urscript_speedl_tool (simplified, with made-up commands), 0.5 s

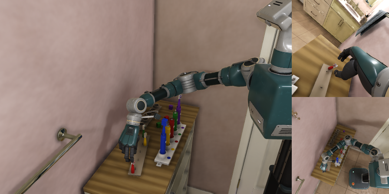R -52 736 852, 0 100 0, -29 0 -96, 39, tips 15 19 124, 23 74 125, 6 74 125, -10 40 66, -21 39 60. Base. Camera 1703, 0 46 89, 100 -1 0

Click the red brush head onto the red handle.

speedl(in_tool([-0.001, 0.002, 0.090, 0.00, 0.00, 0.00]), a=5)
rq_move(193)
set_thumb([0.000, 0.028, -0.005])
set_index([0.000, -0.016, -0.002])
set_middle([0.000, -0.015, -0.003])
set_ring([0.000, 0.000, -0.001])
set_little([-0.001, 0.001, -0.003])
set_base([0.000, 0.000, 0.000])
